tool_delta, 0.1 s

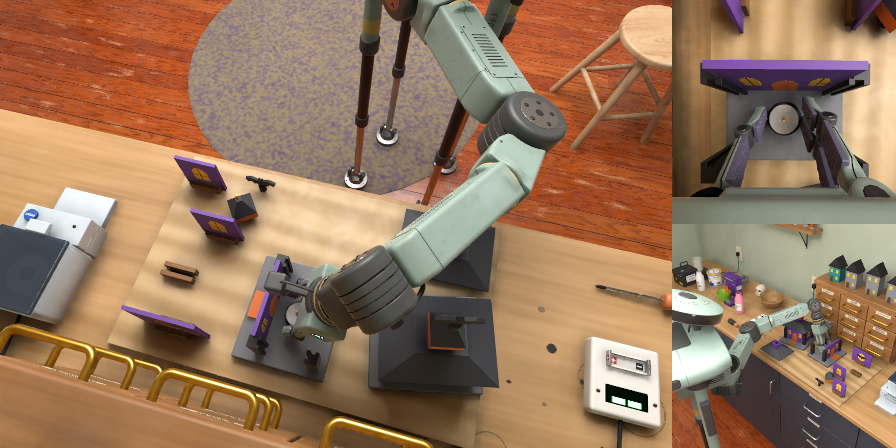R -63 659 147, -40 91 11, 26 0 97, 44. Base. Camera 713, -1 91 41, 100 1 0

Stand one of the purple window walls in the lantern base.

R500500500500500500505 B500500500
